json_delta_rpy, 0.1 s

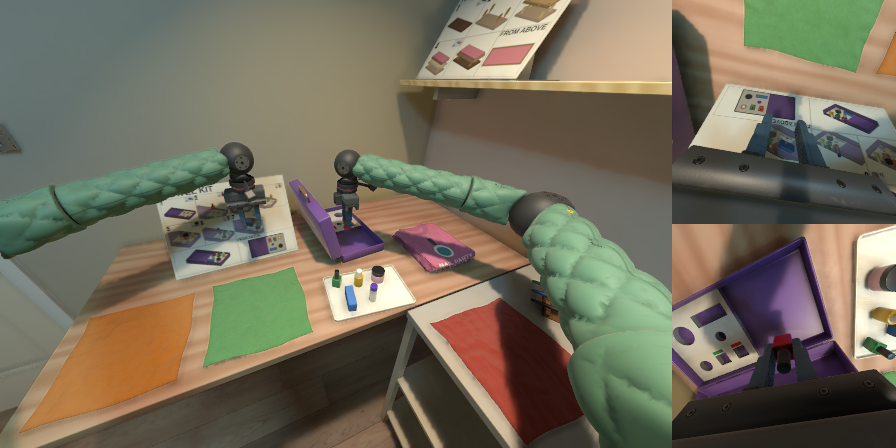R 822 -154 113, -1 0 -100, -99 -11 1, 24. L 796 164 151, 0 0 -100, -18 98 0, 32. Base. Camera 153 -13 543, 83 -13 -54, -15 -99 0

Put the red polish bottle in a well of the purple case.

{"right": {"position": {"x": 21.7, "y": 10.3, "z": -4.6}, "rotation": {"roll": 0.0, "pitch": 0.0, "yaw": 2.4}, "grip": 0.00}}
